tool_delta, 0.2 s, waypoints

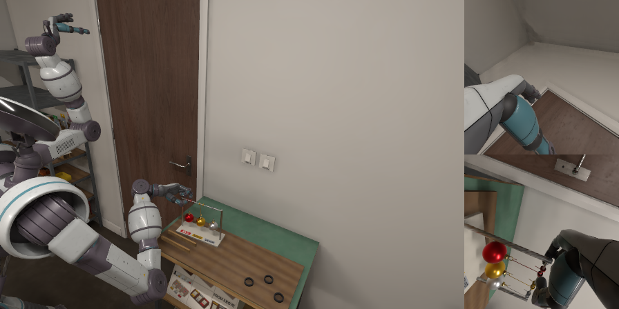R -159 808 1119, 91 23 -33, 34 -1 94, 16, tips 24 32 133, 25 84 135, 9 54 93. L -759 31 1434, 60 -12 79, 76 40 -51, 119, tips 21 14 152, 30 -130 154, 6 -130 154. Base. Camera 1016, 3 43 90, 100 -7 0

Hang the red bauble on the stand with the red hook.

R502500500500504501501t500500500i500500500m500500499 Lt500500500i500500500m500500500 B500500500
